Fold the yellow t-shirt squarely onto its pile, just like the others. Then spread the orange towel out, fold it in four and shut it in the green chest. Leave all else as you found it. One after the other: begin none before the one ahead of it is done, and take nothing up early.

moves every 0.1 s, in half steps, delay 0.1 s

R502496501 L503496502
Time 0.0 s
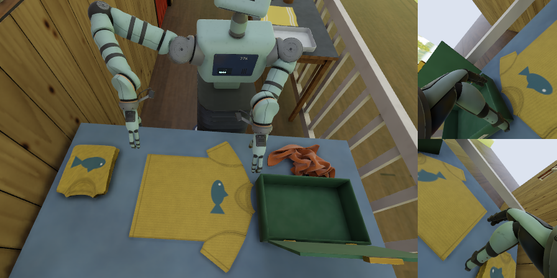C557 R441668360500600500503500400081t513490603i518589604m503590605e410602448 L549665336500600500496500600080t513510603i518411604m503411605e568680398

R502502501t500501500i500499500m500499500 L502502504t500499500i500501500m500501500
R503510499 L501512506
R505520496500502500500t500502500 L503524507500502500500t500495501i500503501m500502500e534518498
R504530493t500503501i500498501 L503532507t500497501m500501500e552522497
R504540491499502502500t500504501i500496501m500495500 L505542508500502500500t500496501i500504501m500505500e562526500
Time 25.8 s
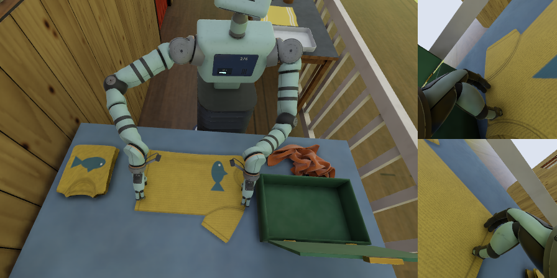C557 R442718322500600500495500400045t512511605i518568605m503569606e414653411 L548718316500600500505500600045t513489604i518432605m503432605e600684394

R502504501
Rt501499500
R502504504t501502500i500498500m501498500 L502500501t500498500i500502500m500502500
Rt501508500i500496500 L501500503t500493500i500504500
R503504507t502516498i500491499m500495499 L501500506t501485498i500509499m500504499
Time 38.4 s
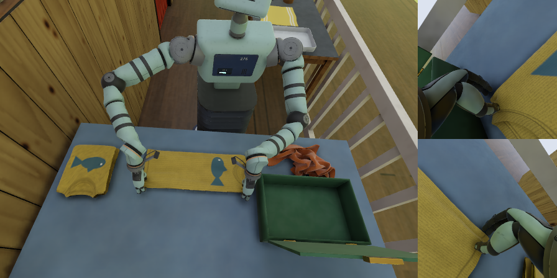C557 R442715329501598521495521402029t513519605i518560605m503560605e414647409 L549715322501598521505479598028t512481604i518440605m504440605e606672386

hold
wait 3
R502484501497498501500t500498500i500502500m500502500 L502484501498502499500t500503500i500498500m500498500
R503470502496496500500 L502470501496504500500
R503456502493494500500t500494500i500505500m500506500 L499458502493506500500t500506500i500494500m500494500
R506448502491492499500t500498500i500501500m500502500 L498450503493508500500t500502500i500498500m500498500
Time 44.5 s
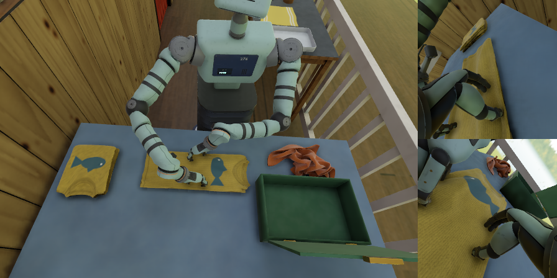C557 R497718331500600500600500495048t512509605i518569605m503569605e436664391 L499717364500600501594500533047t513491604i518431606m503430605e591680391

Rt501509499i500495499m500497499 Lt500491500i500505500m500503500
R501502503t501518498i499489499m500494499 Lt501483498i500511499m500505500
Rt502526495i499483498m500491499 L502502501t502478496i500515498m500508499
Rt502518496i500487498 Lt501485497m500508499
Rt501508498i500492499m500494500 L503502502t500494499i500506499m500506500
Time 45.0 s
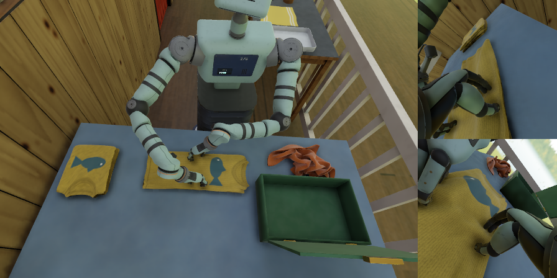C557 R497718331500600500600500495028t513523603i517561605m504564604e436664391 L498718364500600500595500533027t513477603i518439605m504435605e591681391

R500502500t500499501i500497500m500496500 Lt499501501m500504500
Rt499495502i500500501m500498501 Lt499504502i500500501m500502501
Rt499495502 L502502501t499504502m500502501
R499502502t499495502m500499501 Lt500504501
L503504499m500502501
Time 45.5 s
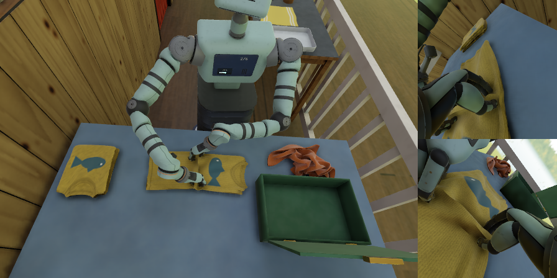C557 R497718331500600500600500495017t513527603i517555604m504559605e437665391 L498718364499600500594500533018t513474604i518445605m503442604e591681391

Rm500498500
Rt500498501i500501501
Rt500495501i500503501m500501501 Lt500503501i500497501m500499501
Rt500491501i500508501m500505501 Lt500508501i500492501m500495501
Rt499488501i500510501m500508501 L503502502t499511501i500490501m500492501
Rt500489500i500510500m500508500 Lt500510500i500489500m500492500
Rt500490500i500509500m500507500 Lt500507500i500490500m500492500
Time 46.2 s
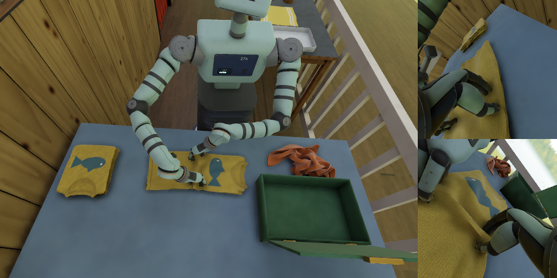C557 R497718331500600499600500495030t513519604i517560605m504562605e436664391 L499718364499600500595501533030t513483605i518440605m503439605e591681391

Rt500492500i501508500m500505500 Li500491500m500494501
Rt500493500i501507500m500504500 Lt500503500i500492500m500495501
Rt500499500i500501500m500500501 Lt500499500i500498501m500500501
Rt500510499i500495500m500498500 Lt500492499i500503500
Rt502524496i499486498m500493499 L502504501t501483497i500510499m500504500
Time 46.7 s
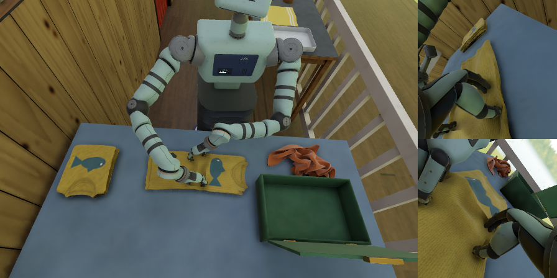C557 R497718331500600499600500495042t513512604i518566605m504567605e436664391 L499718364499600500594501533040t513487604i518434605m503434605e591681391

Rt503536489i499478495m500489497 Lt502475494i500516497m500507499
Rt504534486i499476493m500487497 Lt503473491i499520496m500509498
Rt502520491i500484495 Lt502482494i499514497m500508499
Rt500507498i500490498m500495500 Lt500496499i500505499m500504500
Rt499501501i501494500m500498501 Lt499503502i500501500m500502501
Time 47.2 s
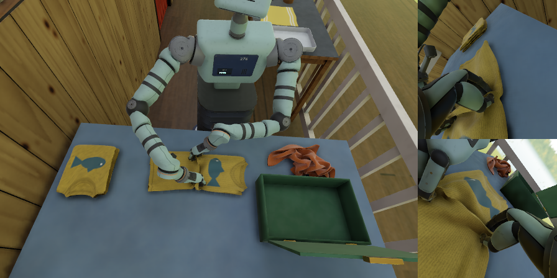C557 R497718331500600500600500495005t515537599i517553603m503555603e436665391 L498718364499600500594500533001t515461599i517449603m503444603e591681391

R502502501t499498502i500496500m500499501 Lt499506503i500500501
Rt499497502i500497500m500499501 L503502499t499507503i500499501m500500501
R499504502t499498502i500498500 Lt499506502i500498501m500500501
Rt499496502i500501501m500501501 Lt499507502i501496501m500499501
Rt499491502i501505501m500503501 Lt499510503i501493502m500497502
Rt499487502i501507501m500505501 Lt499512502i501491502m500496502
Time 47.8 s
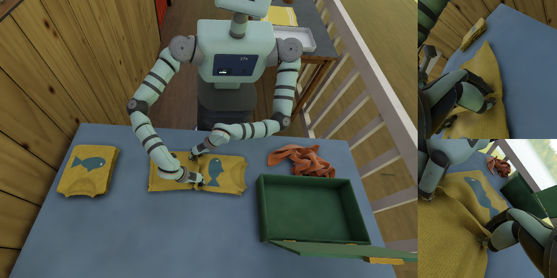C557 R497718331500600499600500495009t514532603i517552604m503555604e437665391 L498718364499600500595500533009t513469602i517449604m503445603e591681391

Rt499487501i501508501m500505501 Li500491502m500496502
Rt499488501i500508501m500505501 L502504501i500491501m500495501
R501504503t499490501i500507501m500504501 Li500491501m500495501
Rt499492501 Li500491501m500495502
R500504500t500498500i500503500m500502500 Lt501499500i500496501m500500501
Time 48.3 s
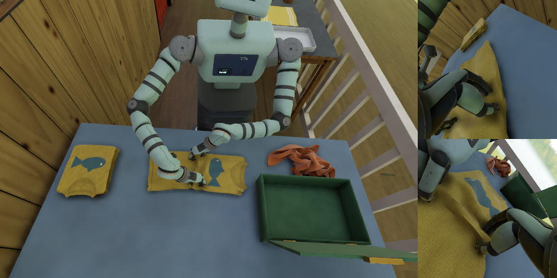C557 R497718331500600499600500495027t513519604i518558605m504559605e436665391 L499718364499600500594501533025t512480604i518443604m504441604e591681391

Rt501509499i500496500m500498500 L502502501t501493499i500502500
Rt502519496i500489498m500494499 Lt502483496i500509498m500504499
Rt503529490i499483495m500491497 Lt502475492i500515496m500507498
Rt504534484i499478491m500488496 Lt503475489i500517494m500509497
Rt502522489i499484493 Lt502481491i499514495m500508498
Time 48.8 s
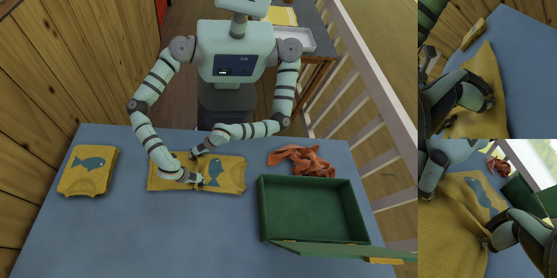C557 R497718331500600500600500495006t514534601i517551604m504554603e437665391 L498718364500600500595500533001t514463600i518451603m504446603e591681391

Rt501514494i500488496m500495499 L503502502t501490496i499509497m500504500
Rt501510497i501491498m500497500 Lt500496499i499505499m500501501
R499504502t500505499i502493499m500498500 L503504499t500500501i500503500
Rt500502500i501495499m500498500 Lt500502501i500502500m500500501
Rt499500500i501496499m500499500 Lt500504502i500500501
Rt499499501i500498500m500499501 Lt500504502
Rt499499501m500500501 Lt500504502i500498501m500499502
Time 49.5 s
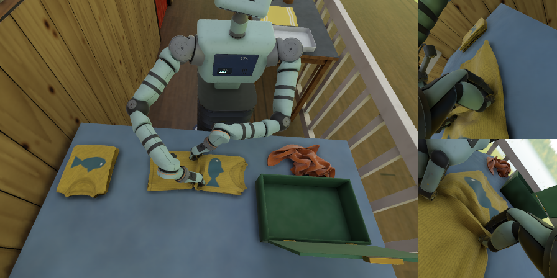C557 R497718331500600499600500495006t514533602i517551604m503552604e437665391 L498718364499600500595501533002t513465602i517452604m503448603e591681391

Rt499498501i500499500 L504504500t500504502
Rt499495502i500501501 Lt500507502i501496502
Rt499500500i500499500m500499500 L503504499m500500501
Rt500506499i500496499m500498500 Lm500500502
R500504500t500508497i500495498m500497499 L502504501t499503500i500496501
Rt500510497i500494498 Lt499499500i500498501m500501501
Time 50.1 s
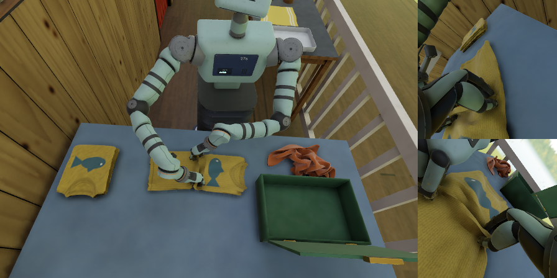C557 R497718331500600499600500495007t514531603i517550605m503551605e437665391 L498718364499600500595501533010t513473605i518451605m503448605e591681391

Rt501517493i500488496m501494498 Lt500495499i500501500
R499504502t502523489i500484493m501492496 Lt501486496i500507498m500503499
L504504500t502478492i499512495m500505498
Rt503526486i498481492m500491496 Lt503477489i499514493m500507497
Rt503531481i497478489m500489495 L503502502t504473484i499518490m501509496
Rt503532480m500488495 Lt505471482i499520489m501510496
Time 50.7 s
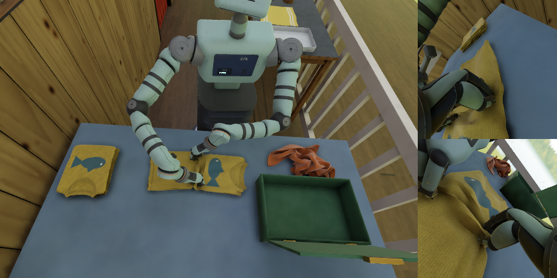C557 R497718331500600499600500495004t515533603i521549605m504550604e437665391 L498718364499600500595500533000t513465603i517454604m503451604e591681391

Rt502533479i494478488 Lt505470480i499522488m501510495
Ri497476488m500488495 L502504501t505469480m500511495
Rt504533479i498476487 Li498523488
hold
Rt504534479i498475487m501488494 Li498523487m501511495
R500504500 Lt505468480m501512495
Lt505468479i498523487
hold
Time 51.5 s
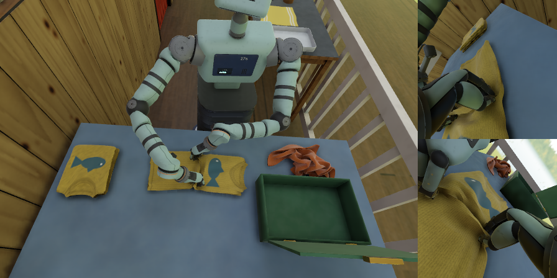C557 R497718331500600500600500495003t514534603i518550605m503549604e437665391 L498718364499600500595500533000t513464603i518455604m503452604e591681391

hold
R500498500 L504498500
R500492500t504534478 L504492500
R502482501 L502484501500502500500
R501472503499500502500i498474486 L502474501t505467479i498524486
R501466503m501488494 L502464504
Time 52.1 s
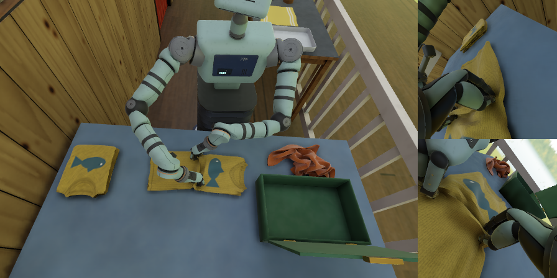C557 R497716331500600500600500495003t515534603i518550605m503548604e436664391 L498716363500600501595500532000t513464603i518455604m503453604e591680391

R503462502 L502460504m501512494
R503458502 L502460504500502500500
R502460501 L502460504
R502460501 L502460501i498525486
R502460501 L502460501500502500500
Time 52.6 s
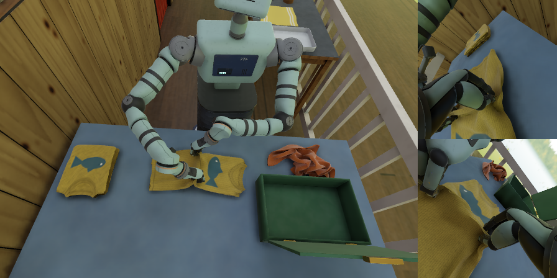C557 R497706331500600499600500495003t515534603i518550605m504548604e434659390 L499706364500600501595500531000t513463603i518454605m503453604e591675388

R502460501502500501500m500488494 L501460503
R502460501 L502460504m501512494
R502460501 L503460502t505467478
R503460502 L502462501500502500500
R503464502 L501466503
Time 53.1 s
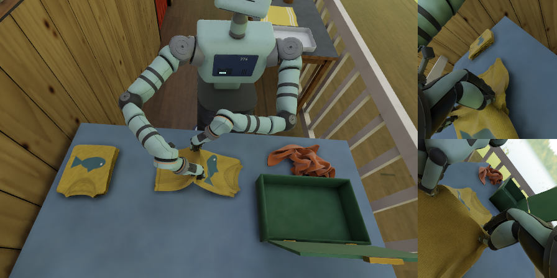C557 R497696331499600500600501495002t515534603i518550605m504548604e433653389 L499695364500600500595500530000t513463603i518455605m504453605e591670384

R501470503 L502470504
R502476501 L502476504
R502482501 L501482503
hold
hold
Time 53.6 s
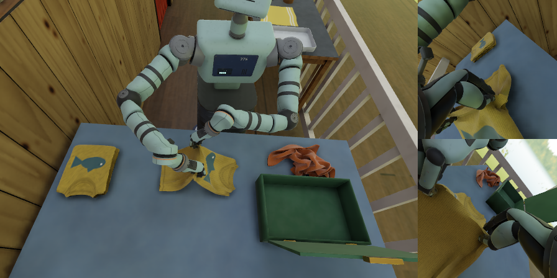C557 R497690330499600500600501495002t515534603i518550605m504548604e433650389 L499690364500600500596500529000t514462602i518455605m504453605e591665382

hold
hold
hold
L503496502498500499500
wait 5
R503490502 L501490503
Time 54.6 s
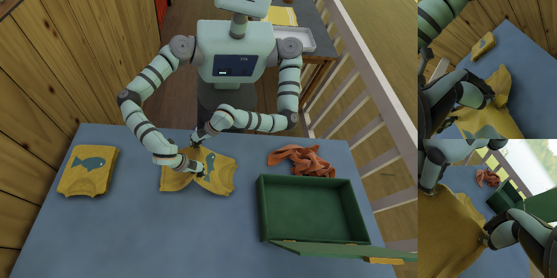C557 R497690330499600500600501495002t515534603i518550605m504548604e433650389 L499690364501600500596499529000t514462602i518455605m504453605e591665382

R503482502 L502482504
R501474503 L502476504
R502466504 L502468504
R502460504 L502460504
R502456504 L502456504
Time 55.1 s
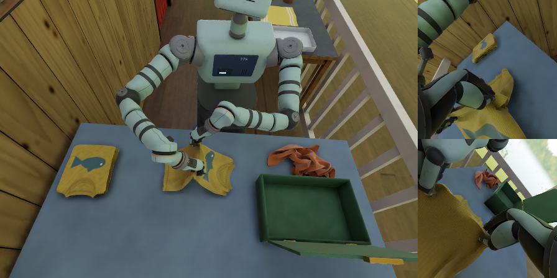C557 R497685331499600500600501495002t515534603i518550605m504548604e432647388 L499685364501600500596499529000t514462602i518455605m504453605e590662381

R502454501 L502454501
R502454501 L501454503
R502454504 L502454504
R502454504 L502454504e493478496
R502452501501500498500 L502454504
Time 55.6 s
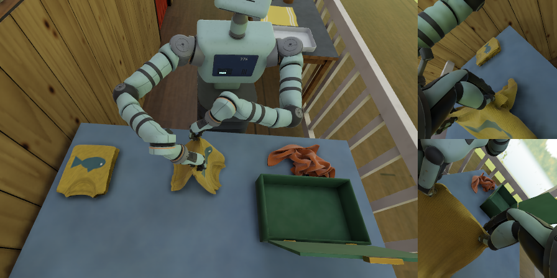C557 R497673331499600500600501495002t515534603i518550605m504548604e432641387 L499673364501600500596499529000t514462602i518455605m504453605e590654378

R502452501 L502454504
R502454504 L502454501
R502454504500502500500 L502452501500502500500
R499456502499506502500 L506454502500506500500
R499454502500508500500 L509454501499508502500
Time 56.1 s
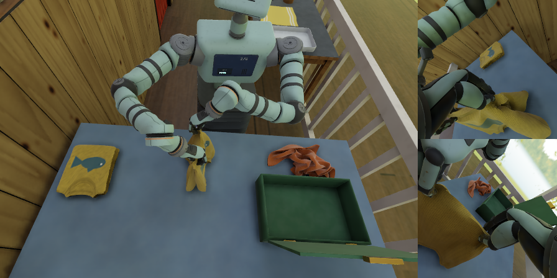C557 R497661331500600500600500495002t515534603i518550605m504548604e433634387 L499661364501600500596499529000t514462602i518455605m504453605e588645377

R499456502500512500500 L512456500499512502500
R497458501500516500500 L514458500500516500500
R497464501500516500500 L514464500500514500500
R499472502500512500500 L513472499500512500500
R499478502498510499500 L510478499500510500500
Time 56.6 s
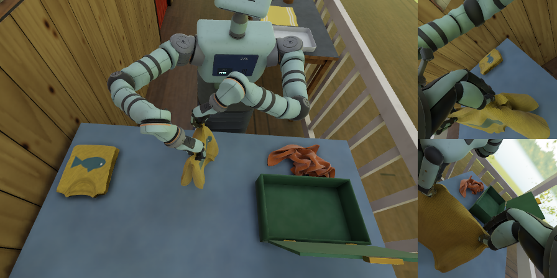C557 R496651330500600500599500484002t515534603i518550605m504548604e432628388 L501651363500600500598500518000t514462602i518455605m504453605e589639376

R499482502498508499500 L509484501500508500500
L505490503
hold
hold
hold
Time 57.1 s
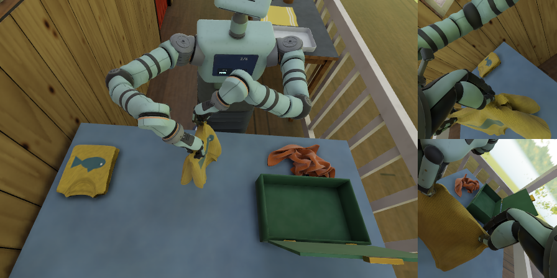C557 R495647330501600500597499477003t515534603i518550605m504548604e431627388 L503647363500600500599500512000t513462602i518455605m504454605e589637376

hold
hold
hold
hold
hold
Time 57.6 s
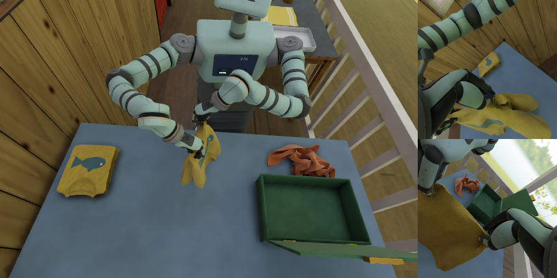C557 R495647330501600500597499477003t515534603i518550605m504548604e431627388 L502647363501600500599500512000t513462602i518455605m504454605e589637376

hold
hold
hold
hold
hold
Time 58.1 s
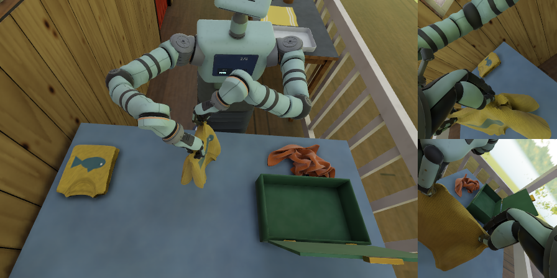C557 R495647330501600500597499477003t515534603i518550605m504548604e431627388 L502647363501600500599500512000t513462602i518455605m504454605e589637376

hold
hold
hold
hold
R503494502500504500500 L507496500500502500500
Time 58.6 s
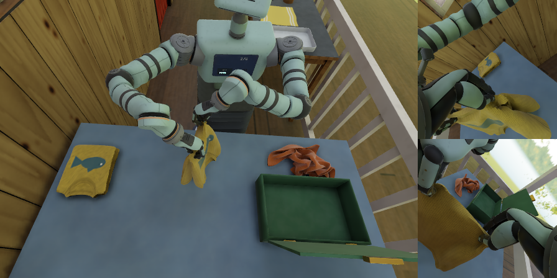C557 R495647330501600500597499477003t515534603i518550605m504548604e431627388 L503647363501600500599500512000t513462602i518455605m504454605e589637376

R504494500500508500500 L514494497498506499500
R507492497498510499500 L519492496499512497500
R508490498498514499500 L524492492499514497500
R509490497499518497500 L528490490499516497500
R510490495498520496500 L534490488499520494500
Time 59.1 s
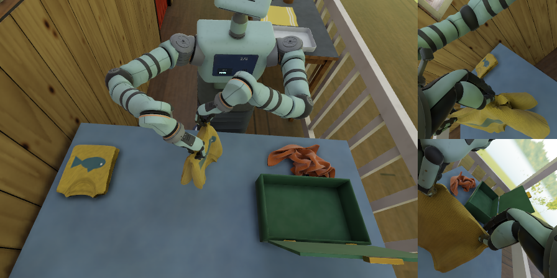C557 R496647329501600500595499470003t514534603i518550605m504548604e431626389 L506647361502600499600498504000t513462602i518455605m504453605e591637375

R512490496498520496500e498490503 L535490487497522493500
R512490496498522496500 L536490485496520495500
R513490494496522495500 L536490485497520493500
R515490495496520495500 L537490483497520493500
R515490495496522495500 L535492482495520492500
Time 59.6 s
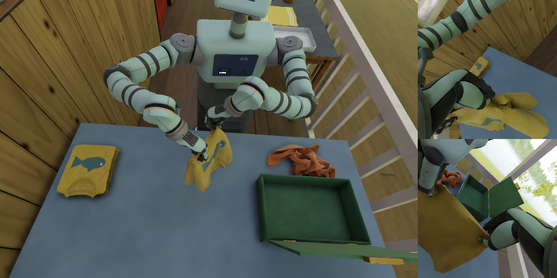C557 R499645327505600497587494452003t514534603i518550605m504548605e429624390 L515645357507600496599493485000t513461602i518455605m504453605e594635375

R515492495496522495500 L534494484495520492500
R515492495496520495500 L537494483494522494500
R517492496496520495500 L535492482494520494500e500496500
R518494495496520495500 L535494482493520493500
R518494495496520495500 L536494481493520493500
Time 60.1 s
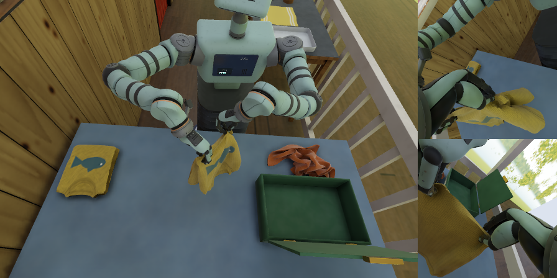C557 R503643325508599492576489436003t513534603i518550605m504549605e429622390 L525644351511599490593486466000t513461602i518455605m504453605e596632375

R519494496493520496500m500487493 L536494481493520493500
R519494496493520496500 L535494479491520492500
R521494497493520496500 L535494479491518492500
R521496497493520496500 L537496479491518492500t506469479
R522496495493520496500 L536496478491520492500
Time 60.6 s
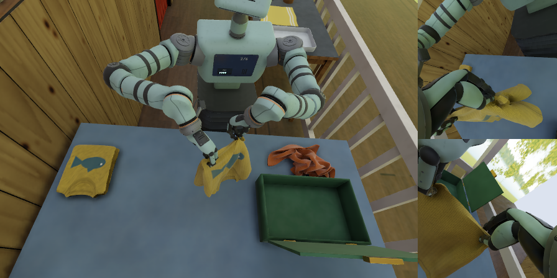C557 R508643323511598486561482423003t513534603i518550605m503549605e431621389 L534643344515597480584477451000t513461602i518455605m504453605e597629375

R522496495493518496500 L535496479490520494500
R521496497495516497500 L531496482490516494500
R518496497495514497500 L527496484492514495500
R514496500497512498500 L519496489493510496500
R509496501496508500500 L514498493495506497500
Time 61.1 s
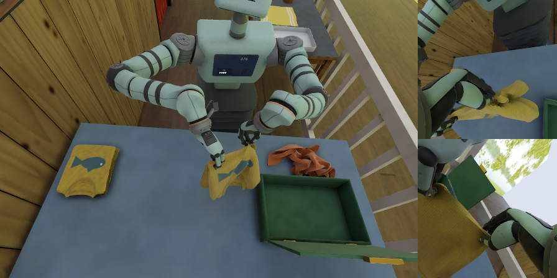C557 R513643321512597479547476415003t512534603i518549605m503550605e434620387 L543643337517594470573467439000t513461602i518455605m504453605e599627375

R506496502 L508498498497504498500i497525485
L503496502
hold
hold
hold
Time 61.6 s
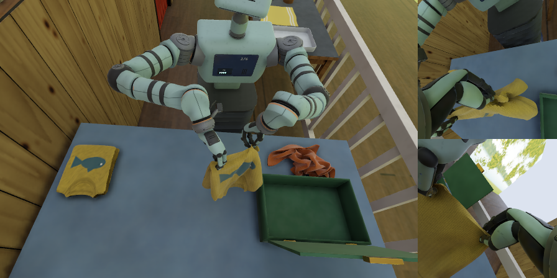C557 R515643320511597476544474414003t512534603i518549605m503550605e435620386 L544643336517593467570465438000t513461602i519455605m504453605e599626375

R501496503
hold
Re506534490
Re516574479
Re528592475
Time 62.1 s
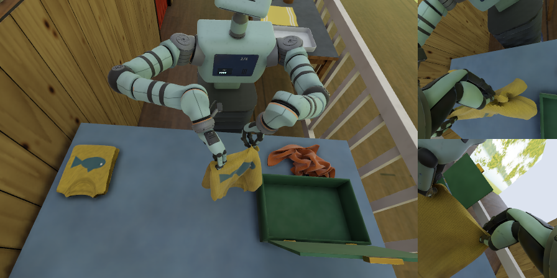C557 R515642320511597476544474414003t512534603i518549605m503550605e435623385 L544642336517593467570465438000t513461602i519455605m504453605e599626376

R502498501e536594478
Re546592480
Re559592483
Re571588486
Re582582491
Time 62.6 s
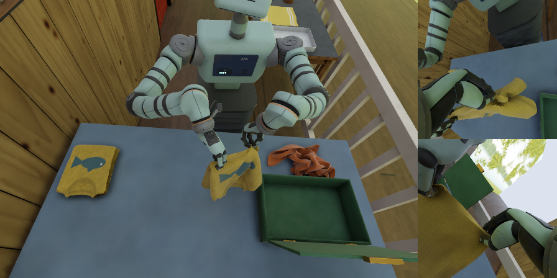C557 R515642320511597477544474414003t512534603i518549605m503550605e446648380 L544643336517593467570465438000t513461602i519455605m504453605e599626375

Re593574493
Re602564497
Re610552502
Re613538509
Re576518508 L502496504499500502500
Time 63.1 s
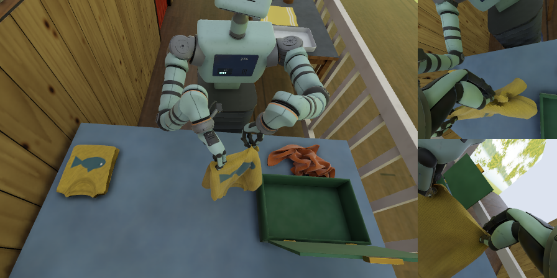C557 R514643320512597477544474414003t512534603i518549605m503550605e471667379 L544643336517593467570465438000t513461602i519455605m504453605e599626375

hold
R500494504499502502500
hold
R499496502
hold
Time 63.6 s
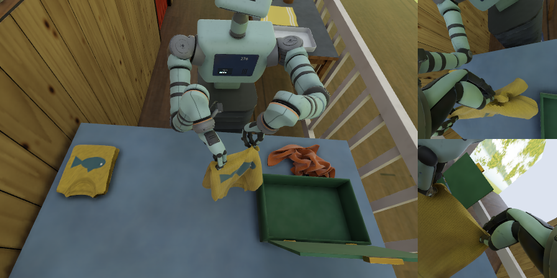C557 R515643320511597477544474414003t512534603i518549605m503550605e481670380 L544642336517593467570465438000t513461602i519455605m504453605e600627376

B501494494
B501481482
B502466469
B503455458
B503447451
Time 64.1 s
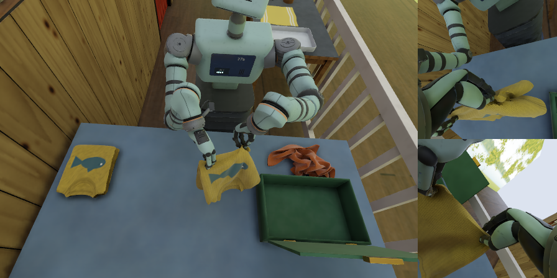C557 R502642321509597476540475412003t512534603i518549605m503550605e468670383 L533643335514593466567466435000t513461602i519455605m504453605e586627372

B502444448
B502446450
Lm500513493 B502454457
B502465467
B501479480
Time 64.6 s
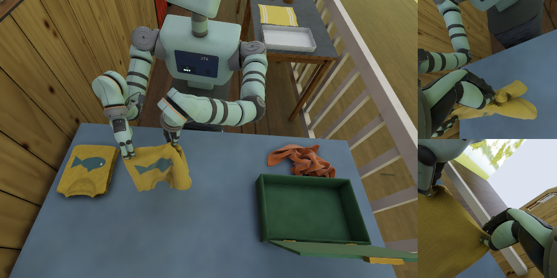C557 R447643328506597475524474406003t511534603i518549605m503550605e425669395 L480643337510593464555465424000t512460602i519455605m504453605e540627363

Li497525485 B501491490
B501488488
B502475476
B502461463
L469498511 B503450454
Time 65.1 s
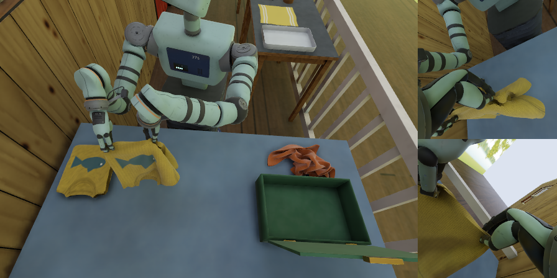C557 R428642334502597475516475405003t511534603i518549605m503550605e410669403 L461642340504593463549466419000t511459601i518455605m501455604e522627362

B503444449
B503444449
B502451453
B502462463
Lt507471480 B501475475
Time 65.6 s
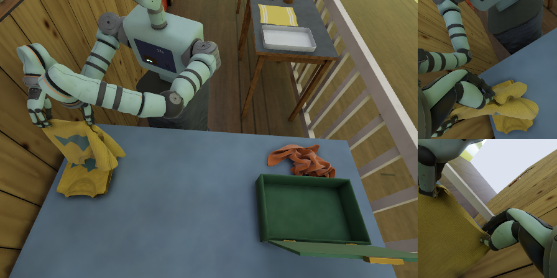C557 R371643358499597474497474403003t511534603i518549605m503550605e371669426 L404643357500593462532465412000t511459601i518455605m501455604e474627365

B500489490
hold
hold
hold
hold
